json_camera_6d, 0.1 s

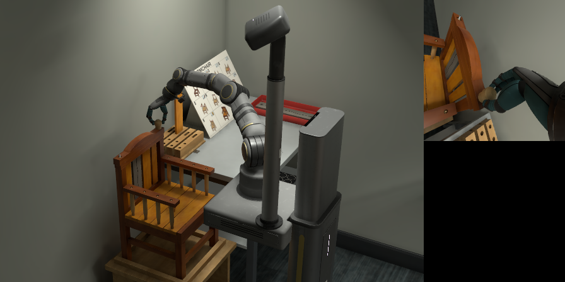R -220 -78 2799, 0 88 48, -99 5 -9, 24, tips 12 19 104, 18 57 105, 4 55 105. Base. Camera 1782, 0 -88 -47
{"arm": {"position": [-0.220, -0.078, 2.799], "rotation": [0.103, 0.473, -0.875, -0.995, 0.051, -0.089], "gripper": 0.024, "thumb": [0.012, 0.019, 0.104], "index": [0.018, 0.057, 0.105], "middle": [0.004, 0.055, 0.105]}, "base": [0.000, 0.000, 0.000]}

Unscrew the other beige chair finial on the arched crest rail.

{"arm": {"position": [-0.218, -0.078, 2.799], "rotation": [-0.376, 0.440, -0.815, -0.927, -0.176, 0.332], "gripper": 0.027, "thumb": [0.012, 0.017, 0.104], "index": [0.018, 0.059, 0.105], "middle": [0.004, 0.057, 0.105]}, "base": [0.000, 0.000, 0.000]}
